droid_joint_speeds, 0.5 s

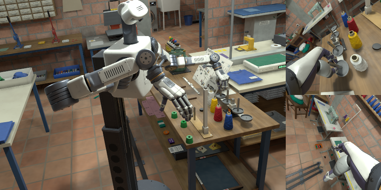R joints 65 110 -39 135 -91 79 -132, 360 -419 475, 0 0 -100, 96 -29 0, 96, tips 15 -12 123, 21 106 124, 4 106 125, -13 107 122, -28 104 102. L joints 13 52 5 63 83 -77 -74, 483 551 117, 0 0 -100, -70 72 1, 14, tips 15 -31 124, 24 -60 125, 7 -61 125, -10 -43 56, -22 -42 51. Torso joints 830. Base. Camera 549 -1262 976, -31 84 -44, 95 30 -10

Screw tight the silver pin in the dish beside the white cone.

[-0.01, -0.01, 0.00, 0.00, -0.01, 0.00, 0.00, 0.00, 0.000, 0.000, 0.000, 0.000, 0.000, 0.000, 0.000, 0.000, 0.000, 0.000, 0.000, 0.000, 0.000, 0.000, 0.000, -0.46, -0.28, 0.30, 0.81, -1.41, 0.44, 2.43, 0.84, 0.000, 0.000, 0.000, 0.000, -0.005, 0.000, 0.000, 0.000, 0.000, 0.002, 0.006, 0.013, 0.001, 0.004, 0.013, 0.002, 0.000, 0.000, 0.000]
